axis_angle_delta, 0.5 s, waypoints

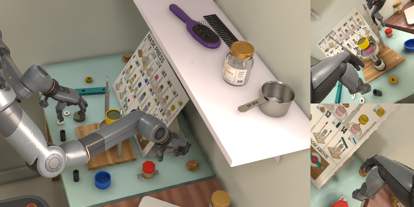R 645 -202 72, -1 0 -100, 98 20 -1, 70, tips 17 4 123, 27 90 125, 6 90 124, -13 41 66. L 337 26 120, 1 0 -100, -100 -5 -1, 55, tips 17 -11 124, 27 -82 125, 6 -82 125, -13 -40 66. Base. Camera 139 -1202 1350, 29 67 -68, 94 -32 8

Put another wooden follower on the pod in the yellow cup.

right position: 7.0 -1.2 -2.9; rotation: -0.05 -0.05 -1.00 11.1; gripper: 7.0; thumb: 0.0 0.0 0.0; index: 0.0 0.0 0.0; middle: 0.0 0.0 0.0; ring: 0.0 0.0 0.0
left position: -2.8 1.6 -3.9; rotation: 0.02 0.18 -0.98 2.8; gripper: 5.4; thumb: 0.0 0.0 0.0; index: 0.0 -0.1 0.0; middle: 0.0 0.0 0.0; ring: 0.0 0.0 0.0
base: 0.0 0.0 0.0
